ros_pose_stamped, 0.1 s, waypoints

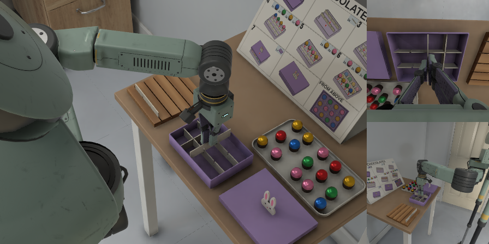R 600 139 59, 0 -1 -100, -1 100 -1, 1. Base. Camera 99 -472 1054, 36 53 -76, 82 -57 0
pose: {position: {x: 0.6001, y: 0.1393, z: 0.0590}, orientation: {x: -0.007, y: 1.000, z: -0.003, w: 0.000}}
gripper: {position: 0.0013}
base: {forward: 0.0000, left: 0.0000, turn_left: 0.000}

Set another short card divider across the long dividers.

pose: {position: {x: 0.6002, y: 0.1397, z: 0.0487}, orientation: {x: -0.007, y: 1.000, z: -0.003, w: 0.001}}
gripper: {position: 0.0000}
base: {forward: -0.0006, left: 0.0003, turn_left: 0.000}
